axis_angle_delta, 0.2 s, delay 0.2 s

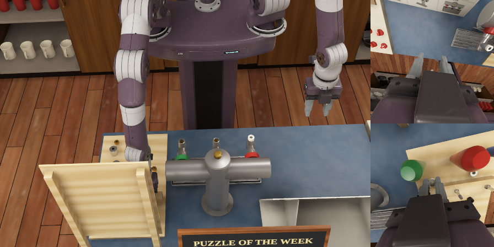R 507 -228 57, 21 0 -98, 0 -100 0, 19. L 352 315 317, -1 0 -100, -1 -100 0, 44. Base. Camera 1235 -34 1326, -64 -4 -76, 0 100 -5

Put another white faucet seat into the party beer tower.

right position: -0.7 0.3 9.7; rotation: -0.02 1.00 0.00 11.3; gripper: 0.0
left position: 0.1 0.0 0.0
base: 0.0 0.0 0.0
